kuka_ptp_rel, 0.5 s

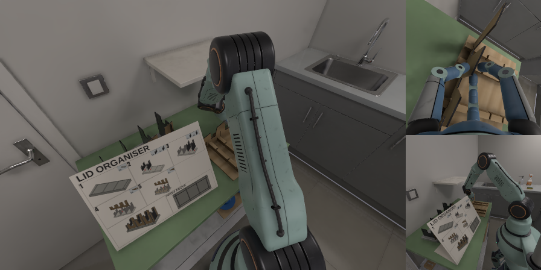R joints 27 35 101 -70 40 -148, 449 -406 118, 0 -70 -71, -100 2 -1, 17, tips 0 -17 146, 15 9 147, -14 7 147. Torso joints 311. Base. Camera 30 157 685, 53 -46 -72, -65 -76 0

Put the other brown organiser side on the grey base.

PTP_REL {A1 0.00, A2 0.05, A3 -0.05, A4 0.00, A5 0.00, A6 -0.01}
GRIP(1.9)
SET_thumb({thumb_x 0.0, thumb_y 0.6, thumb_z 0.1})
SET_index({index_x -6.3, index_y -3.3, index_z 0.2})
SET_middle({middle_x 6.4, middle_y -3.1, middle_z -0.8})
